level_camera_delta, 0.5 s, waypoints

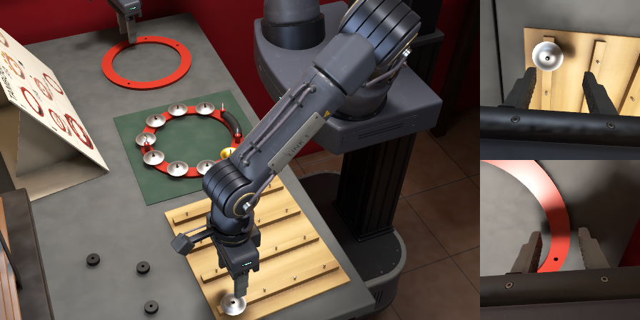R -301 931 1432, 0 100 0, -56 0 83, 44. L -9 888 616, 0 100 0, -42 0 91, 56. Camera 1766, 0 70 71, 100 0 0

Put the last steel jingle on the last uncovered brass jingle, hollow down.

L503516479499500500500
